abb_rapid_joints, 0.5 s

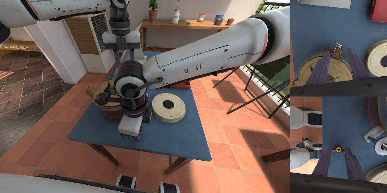R joints 114 0 -104 107 -70 70 15, 303 61 30, 0 0 -100, 100 -8 0, 33. L joints 117 24 -106 72 -66 93 -121, 534 151 151, -1 1 -100, 24 -97 -1, 45. Torso joints 215. Base. Head 8 46. Camera 150 11 405, 69 10 -72, 14 -99 0
T_ROB_R: MoveAbsJ [114.2,0.3,-104.5,107.0,-69.6,70.3,14.7], vmax, fine, tool0;
T_ROB_R: g_MoveTo 32.8;
T_ROB_L: MoveAbsJ [116.6,24.1,-106.2,72.5,-65.6,93.5,-120.5], vmax, fine, tool0;
T_ROB_L: g_MoveTo 44.8;
Set_torso [215.4];
Set_base [0.0,0.0,0.0];
Set_head [8.0,46.0];

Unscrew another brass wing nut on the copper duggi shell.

T_ROB_R: g_MoveTo 23.3;
T_ROB_L: MoveAbsJ [116.6,24.2,-106.2,72.6,-65.7,93.4,-120.5], vmax, fine, tool0;
T_ROB_L: g_MoveTo 0.0;
Set_base [-0.2,0.0,0.0];
